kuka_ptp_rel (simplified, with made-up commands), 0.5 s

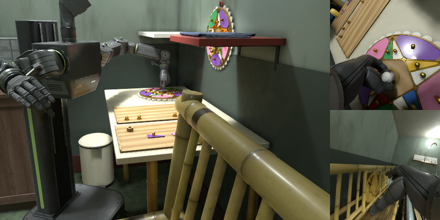R joints 114 125 -96 122 52 -37 61, 390 -575 259, 72 1 -69, 53 -65 54, 81, tips 13 -10 103, 18 89 104, 3 90 105, -11 90 102, -24 88 86. L joints 58 102 -75 77 113 -78 -99, 282 645 56, -14 38 -91, -31 86 41, 25, tips 12 -20 104, 20 -57 106, 5 -58 105, -9 -36 47, -18 -35 43. Torso joints 576. Base. Camera 815 -1084 437, -27 92 -29, 96 29 1

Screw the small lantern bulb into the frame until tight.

R: PTP_REL {A1 -0.02, A2 -0.08, A3 0.17, A4 0.01, A5 0.10, A6 -0.15, A7 -0.01}
L: PTP_REL {A1 -8.74, A2 2.85, A3 4.14, A4 2.04, A5 2.35, A6 12.15, A7 37.33}
L: GRIP(33.0)
L: SET_thumb({thumb_x -1.7, thumb_y 10.8, thumb_z 1.3})
L: SET_index({index_x 0.7, index_y -9.0, index_z 0.8})
L: SET_middle({middle_x -0.3, middle_y -7.5, middle_z 0.8})
L: SET_ring({ring_x 0.1, ring_y 1.1, ring_z 0.3})
L: SET_little({little_x -0.4, little_y 0.6, little_z 1.0})
SET_torso({t1 -0.9})
